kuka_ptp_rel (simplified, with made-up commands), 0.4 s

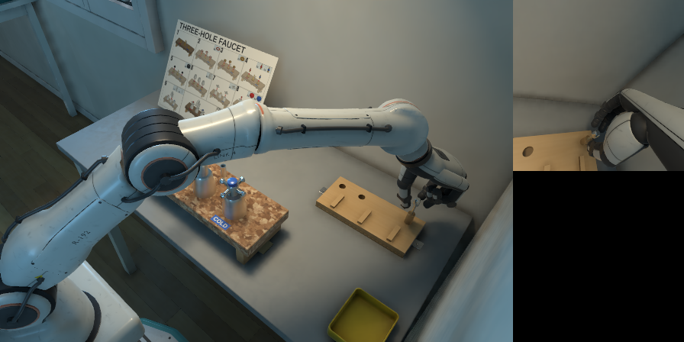R joints 31 45 57 -15 47 -7, 771 -416 109, 0 1 -100, 82 -58 0, 28, tips 22 42 176, 34 91 178, 9 91 178, -14 57 93, -30 56 84. Torso joints 392. Base. Camera 86 -519 777, 54 47 -70, 66 -76 -1

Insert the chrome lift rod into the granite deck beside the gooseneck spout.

PTP_REL {A1 0.02, A2 0.12, A3 -0.13, A4 0.02, A5 0.03, A6 -0.04}
GRIP(18.9)
SET_thumb({thumb_x -0.1, thumb_y 5.3, thumb_z -0.1})
SET_index({index_x 0.0, index_y -4.0, index_z 0.0})
SET_middle({middle_x 0.0, middle_y -5.1, middle_z -0.1})
